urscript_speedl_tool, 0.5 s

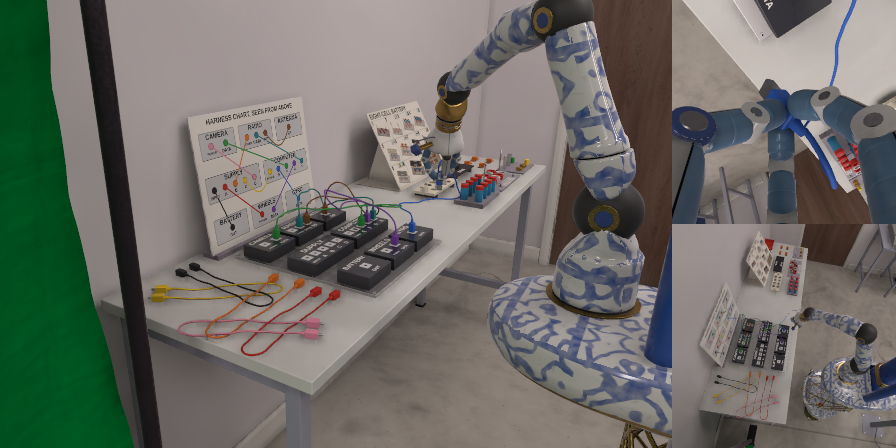R 265 366 1358, 1 91 41, -1 -41 91, 7, tips 0 -7 143, 12 5 146, -13 5 146. Base. Camera 1375, 0 34 94, 100 0 0

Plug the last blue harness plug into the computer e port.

speedl(in_tool([0.252, 0.043, 0.013, -0.24, -0.34, 0.72]), a=5)
rq_move(249)
set_thumb([0.000, -0.001, 0.002])
set_index([-0.002, 0.000, 0.000])
set_middle([0.000, 0.000, 0.000])
set_base([0.000, 0.000, 0.000])
